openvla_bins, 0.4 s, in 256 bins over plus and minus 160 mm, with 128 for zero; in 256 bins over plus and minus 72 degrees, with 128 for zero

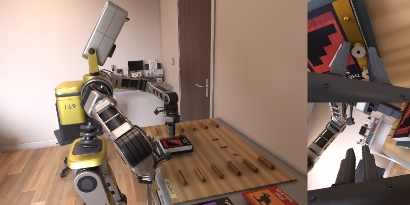R -4 181 1034, 12 -45 88, 61 73 29, 13. L 104 178 1246, 5 96 27, 35 -27 90, 29. Base. Camera 604, -5 -96 -27

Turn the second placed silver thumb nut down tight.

128 128 128 128 128 128 29 128 128 128 124 46 104 66 128 128 128
